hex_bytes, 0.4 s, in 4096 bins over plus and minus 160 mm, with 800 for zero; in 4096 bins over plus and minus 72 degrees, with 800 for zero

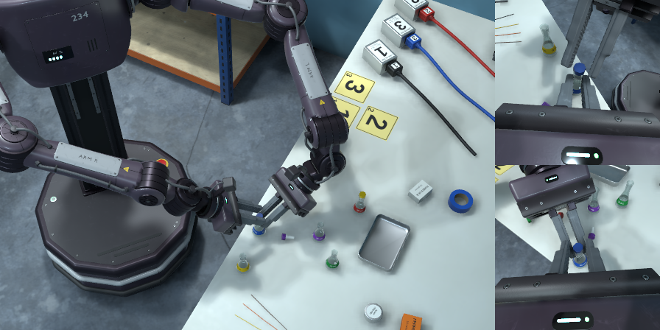R 14 1450 848, 78 61 15, 20 -2 -98, 24. L 28 1483 853, -70 58 -43, -52 0 85, 12. Camera 1527, 0 83 56, 100 1 0

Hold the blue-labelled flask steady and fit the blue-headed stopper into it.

8817FF7A1800800800C86800800800800800800FFF
